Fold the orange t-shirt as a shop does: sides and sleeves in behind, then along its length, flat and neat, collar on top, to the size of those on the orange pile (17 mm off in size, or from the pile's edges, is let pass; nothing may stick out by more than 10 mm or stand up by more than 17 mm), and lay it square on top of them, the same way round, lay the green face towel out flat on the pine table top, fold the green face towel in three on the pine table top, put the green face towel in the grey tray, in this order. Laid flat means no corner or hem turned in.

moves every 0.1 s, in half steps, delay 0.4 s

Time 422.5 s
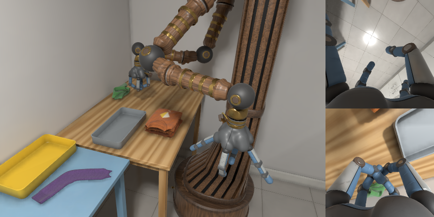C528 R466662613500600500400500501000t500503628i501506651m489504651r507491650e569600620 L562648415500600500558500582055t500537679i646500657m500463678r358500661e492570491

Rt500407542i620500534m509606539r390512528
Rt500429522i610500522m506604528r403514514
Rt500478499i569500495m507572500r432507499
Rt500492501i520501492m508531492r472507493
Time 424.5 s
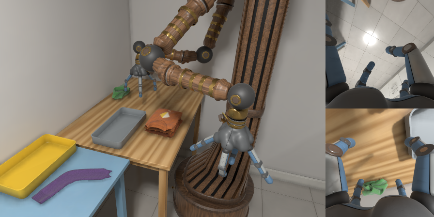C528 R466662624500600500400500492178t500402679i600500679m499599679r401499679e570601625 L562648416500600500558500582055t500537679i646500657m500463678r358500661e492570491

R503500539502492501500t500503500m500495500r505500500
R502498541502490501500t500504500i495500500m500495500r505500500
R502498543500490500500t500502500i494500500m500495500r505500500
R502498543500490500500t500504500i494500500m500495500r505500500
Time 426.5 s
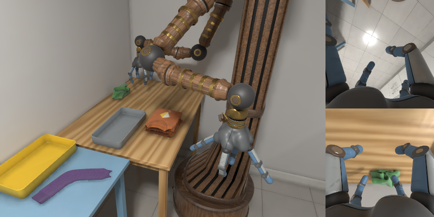C528 R464662670500600499411500455124t500427679i570500679m500570679r429500679e563601637 L562648416500600500558500582055t500537679i646500657m500463678r358500661e492570491

R497506539500490500500t500505500i496500500m500496500
R497506539502490501500t500505500i495500500m500495500r505500500
R496508536502492501500t500505500i495500500m500496500r505500500
R496508536499492502500t500505500m500495500r505500500
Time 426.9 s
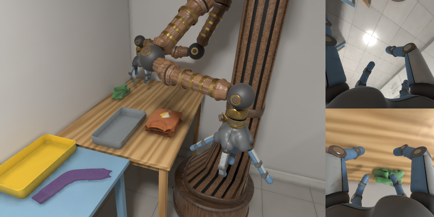C528 R463664679500600500415500447114t500431679i565500678m500565678r434500678e559599640 L562648416500600500558500582055t500537679i646500657m500463678r358500661e492570491

R495506533499492502500t500505500i496500500m500495500r505500500
R496506531502492501500t500505500i496500500m500495500r505500500
R499508530502492501500t500505500i496500500m500496500r505500500e481490507
R497508530500492500500t500506500i496500500m500496500r505500500
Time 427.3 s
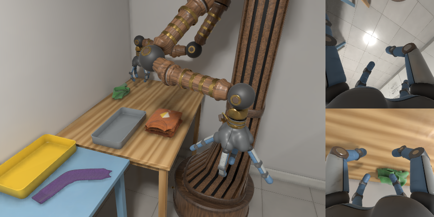C528 R462666687501600500419501441104t500437679i560500678m500560679r439500679e555598643 L562648416500600500558500582055t500537679i646500657m500463678r358500661e492570491

R496506527500492500500t500506500i496500500m500496500r504500500
R499506526502494501500t500506500i496500500m500496500r505500500
R498506523502494501500t500505500i496500500m500496500r504500500
R497504521499494502500t500505500i496500500m500496500r505500500
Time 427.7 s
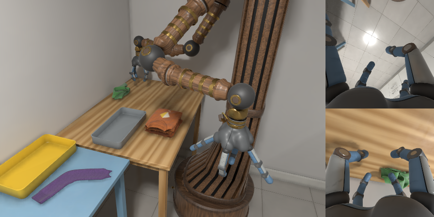C528 R460668694501600500423500436092t500443679i555500679m500554679r445500679e552596646 L562648416500600500558500582055t500537679i646500657m500463678r358500661e492570491

R498502519499496502500t500505500i496500500m500496500r505500500
R500502518500496500500t500503500i496500500m500496500
R501502512i499500500m500499500r502500500
Rt500505498i494500498m500494498r506500498
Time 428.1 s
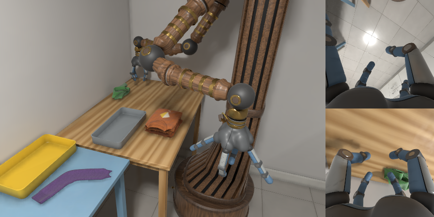C528 R459670700501600500427500432078t500452679i550500678m500549679r452500679e549594648 L562648416500600500558500582055t500537679i646500657m500463678r358500661e492570491

Rt500501500i498500500m500499500r500501500
Rt500499501r499500501
R502498501t500497501r497500501
R496500503502498501500t500499500
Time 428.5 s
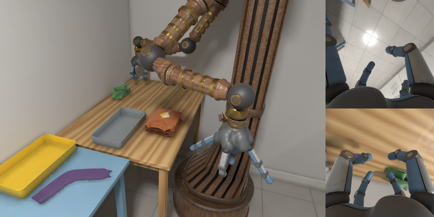C528 R458670703501600499429500429070t500456679i546500678m500545678r456500679e547593650 L562648416500600500558500582055t500537679i646500657m500463678r358500661e492570491

R491504505503494499500
R484506506504492497500
R480508506506490496500
R480510506506490496500
